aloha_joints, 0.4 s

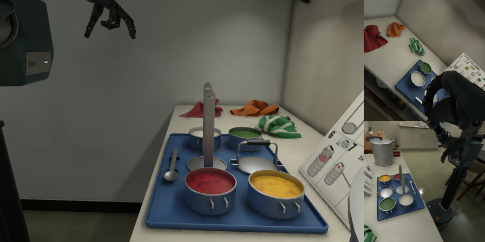R joints 125 1 -76 122 96 -103 121, 281 136 367, 0 0 -100, 100 0 0, 84, tips 16 -25 118, 19 31 85, 4 118 123, -13 115 119, -18 33 85. Torso joints 689. Camera 432 -657 325, 9 95 -30, 100 -9 -1
[2.187, 0.025, -1.321, 2.135, 1.682, -1.796, 2.119, 0.88, 0.016, -0.025, 0.118, 0.019, 0.031, 0.085, 0.004, 0.118, 0.123, -0.013, 0.115, 0.119, -0.018, 0.033, 0.085, 0.689]

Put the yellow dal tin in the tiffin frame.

[2.164, 0.060, -1.326, 2.126, 1.669, -1.788, 2.056, 0.88, 0.016, -0.025, 0.117, 0.019, 0.031, 0.086, 0.004, 0.118, 0.123, -0.014, 0.116, 0.119, -0.017, 0.033, 0.081, 0.689]
